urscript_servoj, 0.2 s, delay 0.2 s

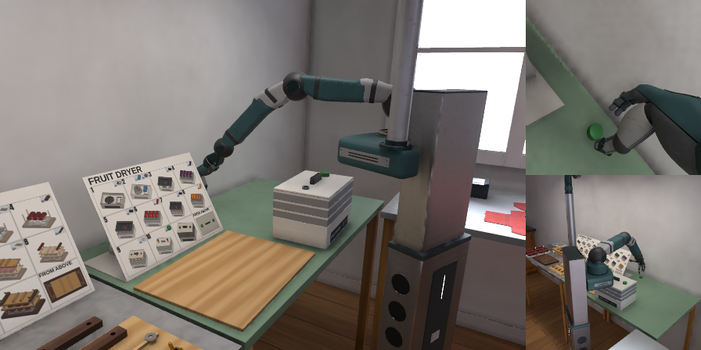R joints -35 77 60 5 0, 645 431 65, 2 1 -100, 82 57 2, 59, tips 15 10 124, 24 84 125, 6 84 125. Torso joints 832. Base. Camera -682 1069 548, 78 -57 -26, -58 -81 2
servoj([-0.6141, 1.3463, 1.0435, 0.0828, 0.0035])
rq_move(99)
set_thumb([0.015, 0.010, 0.124])
set_index([0.024, 0.084, 0.125])
set_middle([0.006, 0.084, 0.125])
set_torso([0.832])
set_base([0.000, 0.000, 0.0000])

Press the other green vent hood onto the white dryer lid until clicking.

servoj([-0.6119, 1.3904, 1.0032, 0.0746, -0.0100])
rq_move(98)
